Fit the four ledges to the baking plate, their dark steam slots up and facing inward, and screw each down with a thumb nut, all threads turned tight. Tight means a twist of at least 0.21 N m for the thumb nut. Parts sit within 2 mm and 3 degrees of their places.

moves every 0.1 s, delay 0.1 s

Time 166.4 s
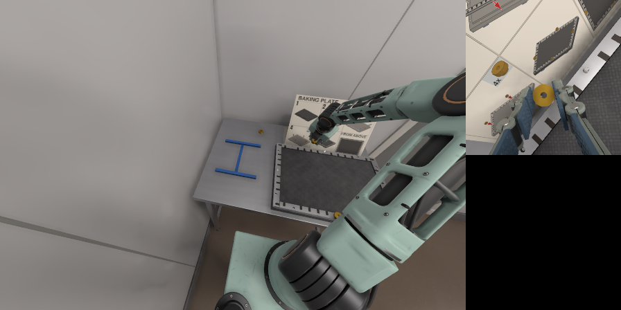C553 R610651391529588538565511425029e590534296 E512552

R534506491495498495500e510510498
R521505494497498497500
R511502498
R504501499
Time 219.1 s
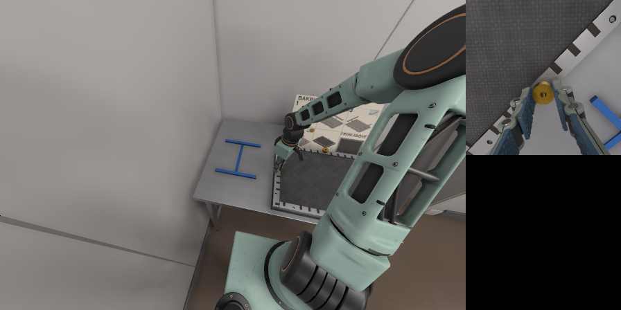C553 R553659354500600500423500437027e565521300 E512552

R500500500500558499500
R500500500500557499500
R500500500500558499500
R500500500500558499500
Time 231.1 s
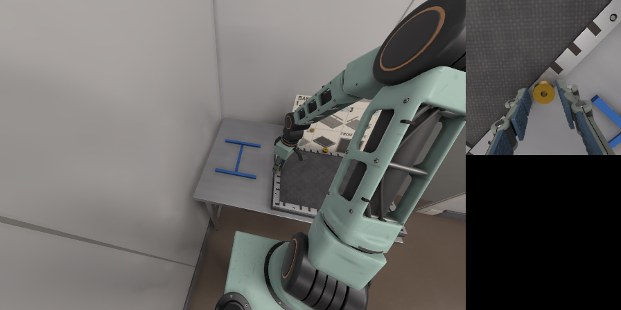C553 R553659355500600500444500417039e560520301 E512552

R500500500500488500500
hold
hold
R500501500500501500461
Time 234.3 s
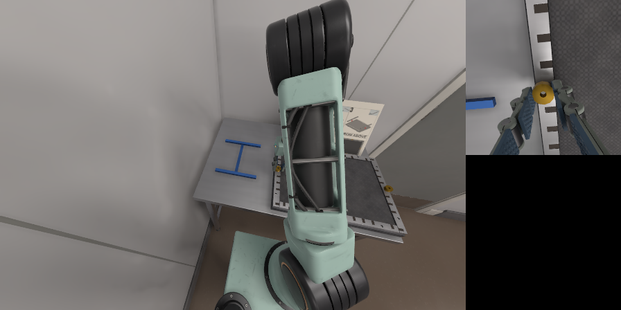C553 R553660354499600500599501484027e521522308 E512552

R500499501500534499500
R500499501500512499500
hold
hold
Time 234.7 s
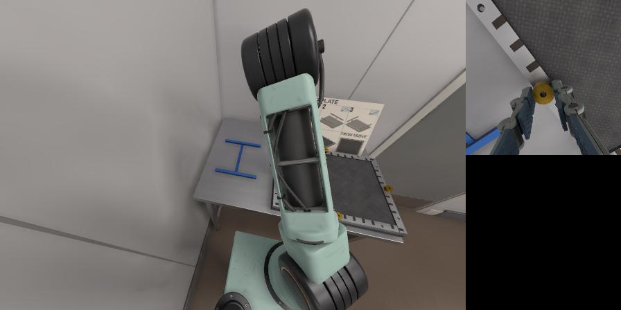C553 R553660354499600500584501445027e514525309 E512552

R500499501500500499512
hold
hold
R501500500499499500500
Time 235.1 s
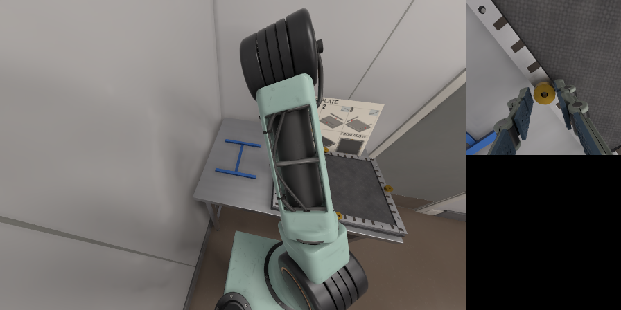C553 R553659355500600500584500445039e514525309 E512552

hold
R500501499
R500501499500487500500
R500500499500464500500
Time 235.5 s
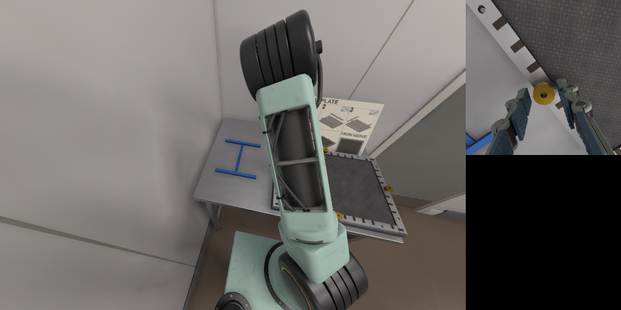C553 R553660354500600500587500452039e515525309 E512552

R500499500500448500500
R500500500500443501500
R500500500500444501500
R500500500500443501500
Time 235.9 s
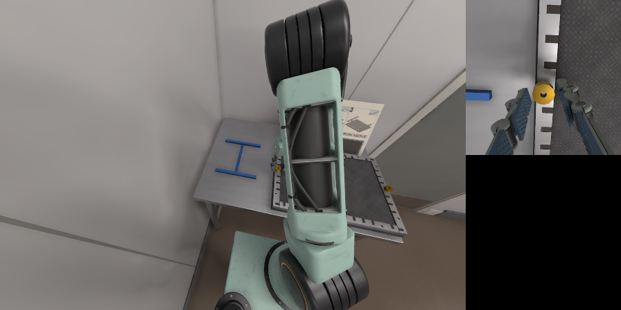C553 R553660354500600500595500530039e523522307 E512552

R500499500500442500500
R500500500500443500500
R500500500500444501500
R500500500500444501500
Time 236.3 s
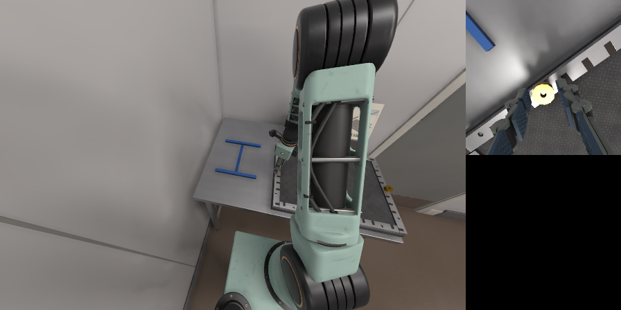C553 R553659354500600500540500592039e531519306 E512552

R500500500500443501500
R500500500500443501500
R500500500500444501500
R500500500500443500500
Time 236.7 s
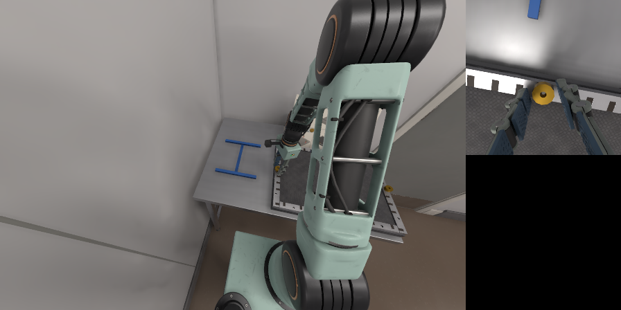C553 R553659354500600500466500594039e537519305 E512552

R500500500500443500500
R500500500500443501500
R500500500500443501500
R500500500500443501500
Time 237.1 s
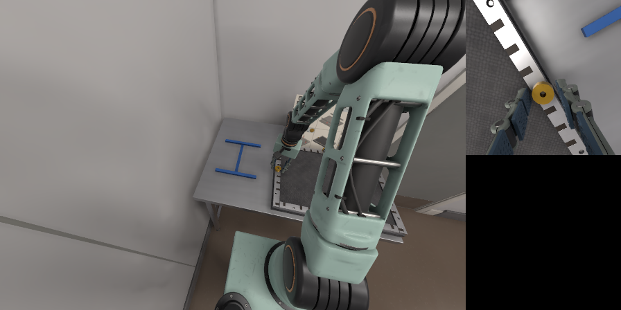C553 R553659355500600500404500527039e547518303 E512552

R500500499500442500500
R500500500500443500500
R500501500500444500500
R500501500500444501500
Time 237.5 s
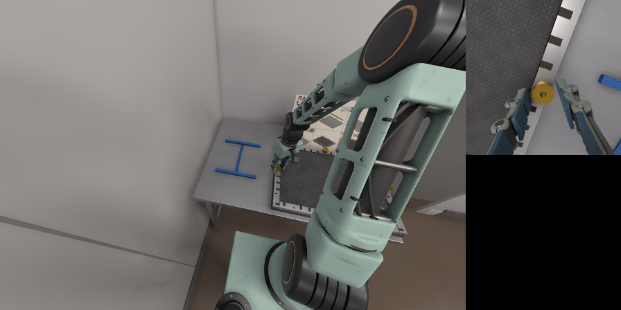C553 R553659355500600500417500444039e555519302 E512552

R500500500500456501500
R500499500500479500500
hold
R500500500500500500500
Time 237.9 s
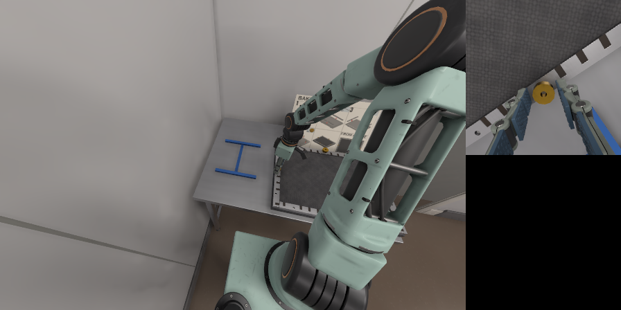C553 R553659355500600500446500416039e559519301 E512552

hold
hold
R500500500500500500461
hold
